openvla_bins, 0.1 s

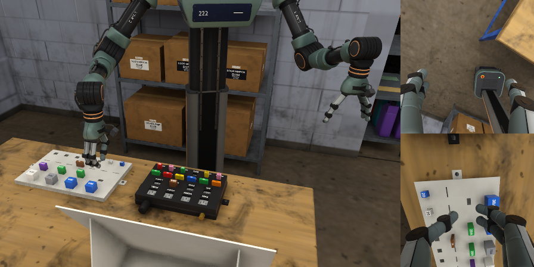R -338 89 1069, -3 90 43, -27 41 -87, 29, tips 0 -24 145, 12 22 146, -12 22 146. L 499 -55 1093, -2 87 49, -98 8 -17, 126, tips 0 75 145, 12 -74 147, -12 -74 147. Base. Camera 678, 1 -87 -48

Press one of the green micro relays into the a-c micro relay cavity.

113 131 132 128 128 128 60 128 128 128 128 128 128 128 128 128 128 128 128 128 128 128 255 128 128 128 128 128 128 128 128 128 128 128 128
